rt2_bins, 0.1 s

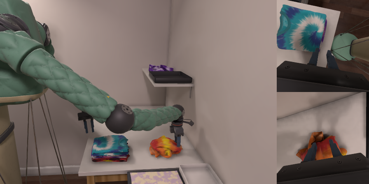R 901 -34 835, 9 0 -100, -12 -99 -1, 42. L 366 80 899, 11 -38 -92, -99 5 -14, 26. Base. Camera 442 -1068 1472, 19 94 -27, 98 -19 2

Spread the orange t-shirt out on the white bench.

0 128 128 126 128 128 128 158 128 128 128 128 128 128 194 128 128 128
